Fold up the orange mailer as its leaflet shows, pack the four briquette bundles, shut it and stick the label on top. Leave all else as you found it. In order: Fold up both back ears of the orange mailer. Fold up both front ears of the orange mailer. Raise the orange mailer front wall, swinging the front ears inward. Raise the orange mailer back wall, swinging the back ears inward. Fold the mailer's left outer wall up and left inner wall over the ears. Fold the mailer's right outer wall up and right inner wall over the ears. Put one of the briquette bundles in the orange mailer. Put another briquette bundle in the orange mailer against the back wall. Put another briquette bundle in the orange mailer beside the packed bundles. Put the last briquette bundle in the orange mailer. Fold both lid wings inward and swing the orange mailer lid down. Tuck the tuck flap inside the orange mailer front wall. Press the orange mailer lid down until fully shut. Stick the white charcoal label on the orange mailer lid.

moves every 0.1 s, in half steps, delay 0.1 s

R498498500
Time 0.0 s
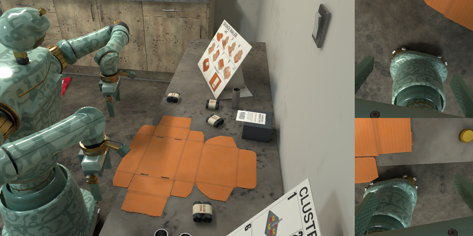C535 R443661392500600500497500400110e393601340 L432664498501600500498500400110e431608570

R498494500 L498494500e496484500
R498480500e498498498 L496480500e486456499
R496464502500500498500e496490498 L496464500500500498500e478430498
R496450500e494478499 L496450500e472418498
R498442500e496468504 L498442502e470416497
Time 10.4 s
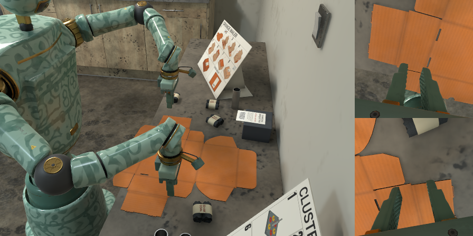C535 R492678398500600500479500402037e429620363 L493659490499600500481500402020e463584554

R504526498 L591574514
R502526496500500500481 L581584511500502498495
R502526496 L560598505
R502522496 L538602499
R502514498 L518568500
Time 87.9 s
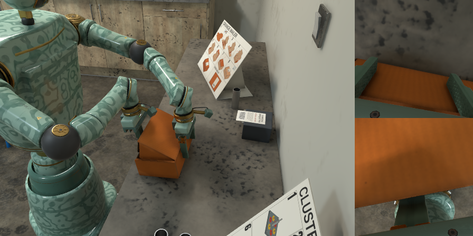C535 R465672449516599495473500404000e424617388 L508678450514599496474500403101e462610512

R508514499
hold
hold
R500506500 L498500500500502502500
hold
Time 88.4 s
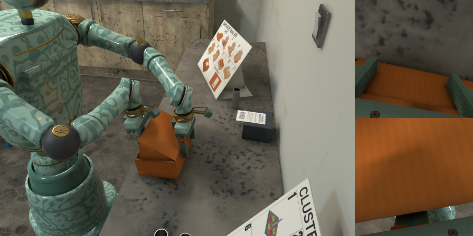C535 R467673449517598495473500404000e424618388 L508677450514599496474500403100e462610512

hold
L501468508500502500473
L505436516500506500460e518460528
L496428526502520504460e521454540
L481442531505534508461
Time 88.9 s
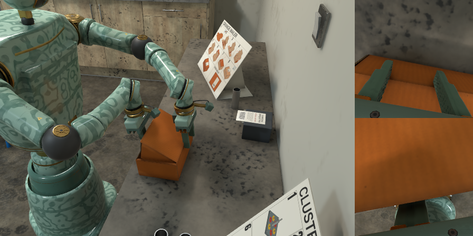C535 R467673449517598495473500404000e424618388 L508669452513599496471500404048e464606515

L469462530505544510500
L463474529507548513479
L459482531507550513500
L459484529507548513500
L466502521505532508500
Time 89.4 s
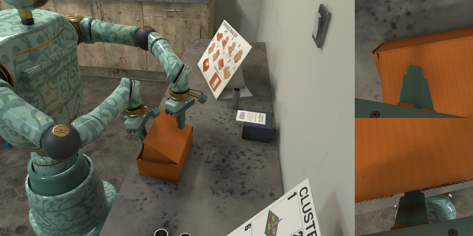C535 R467673449518598495473500404000e424618388 L500661460503600498436501424000e467601525

L475518510
L482524504
L484522503
L484524503
R494502501 L486520503
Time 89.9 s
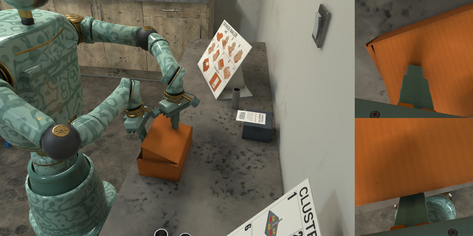C535 R467673449517598495473500404000e424618388 L494665463500600500429500430000e468603530

R471482508 L490516503
R447458514 L494512501
R426448520e505462490 L494512501
R422456519e504466494 L492516501
R449474512500500502500 L492522503
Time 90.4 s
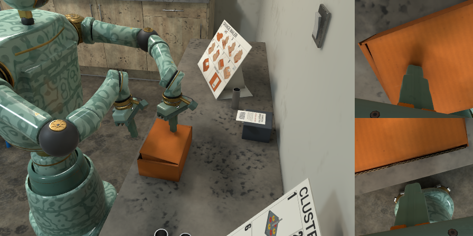C535 R454665453518598495473500404000e425611386 L493668463501600500429500430000e468604530

R480490504 L490528503
L490534503
L490536503
R500500500 L490538503
R502498498500498500500 L492530503500498504500
R507494487500492498500 L501494510490490503500
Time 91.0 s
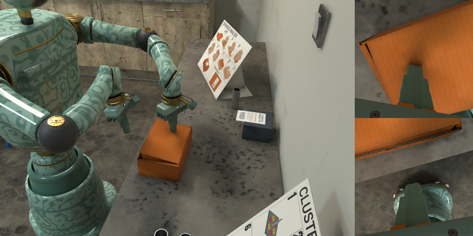C535 R451663453517598495473500404000e425610386 L493668463501600499429501430000e468604530

R514490475500486496500 L515458517478480500510
R515486469501482494500 L538442525462466497508
R513484469501482494500 L550454530450456496500
R515486469499482494500 L557472535444450497503
R517488469499482494500 L561478535444450497507
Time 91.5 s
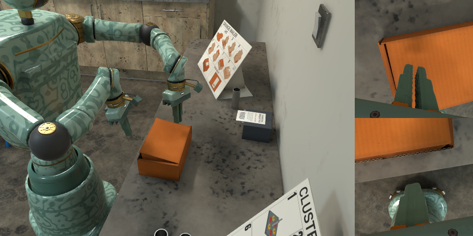C535 R454661447521598498485501401000e421611380 L499659468505597476445482418006e469604548

R515488469501480494500 L561480537444450495500
R513486469501480494500 L561480537444450495504
R515488469501482494500 L561482539444450495500
R515488469500482496500 L563488541442450495504
R515488469500482496500 L565496544442450495500
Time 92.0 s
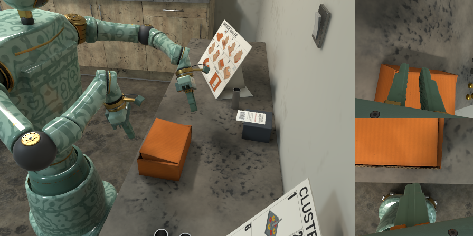C535 R459657438526597503504502400000e413612371 L517653479531570436485437424021e459616576

R515486467499482494500 L565500544442448495504
R515486467501482494500 L564506546444448495500
R515486469501482494500 L564510546444450495504
R515488469501482494500 L566516546442450495500
R515488469501482494500 L567528544444452495500
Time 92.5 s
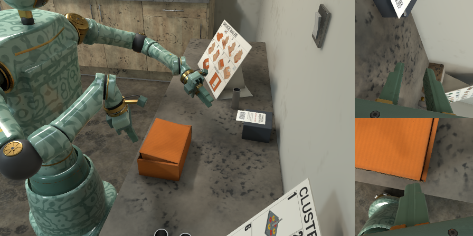C535 R462654431529595507519501402000e408613367 L532654489561537430507409458029e450628581

R515488469501482494500 L566564528458460496500
R513488471499482494500e479510488 L560590507474474498500
R508492481 L537568493488486499500
R503496492500496498500 L513528493
hold
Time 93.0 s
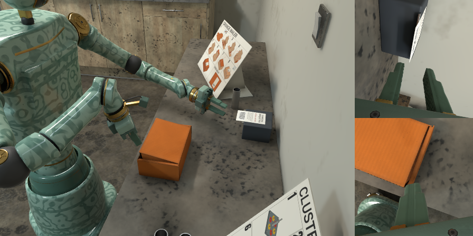C535 R466652423532594511533500406000e402615363 L548668495580514441511401492029e443649565

hold
L500500498
hold
R506504521
R518514554
